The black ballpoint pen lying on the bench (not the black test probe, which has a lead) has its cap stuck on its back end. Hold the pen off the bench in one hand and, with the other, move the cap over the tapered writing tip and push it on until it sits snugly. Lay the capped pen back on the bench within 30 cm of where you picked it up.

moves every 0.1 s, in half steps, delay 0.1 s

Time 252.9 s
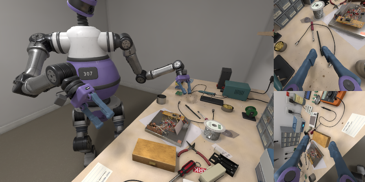C526 R472567331567565465439576524060e369557387 L584588435514568428402500481048e512586506

L498472514500500500535
hold
hold
hold
hold
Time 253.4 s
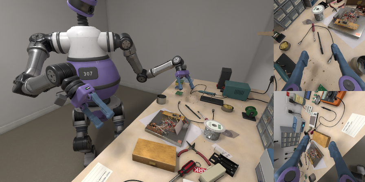C526 R473567331567565465439576524060e369557387 L584586436514568428402500481070e513585507

hold
hold
hold
hold
hold
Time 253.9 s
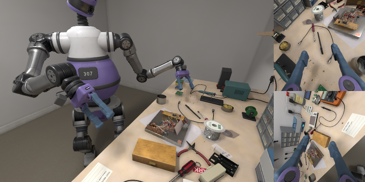C526 R473567331567565465439576524060e369557387 L584586436514568428402500481070e513585507

hold
hold
hold
hold
hold
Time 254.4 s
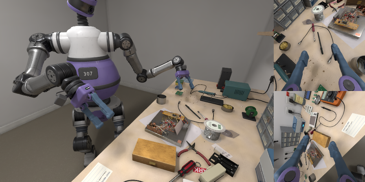C526 R473567331567565465439576524060e369557387 L584586436514568428402500481070e513585507

done
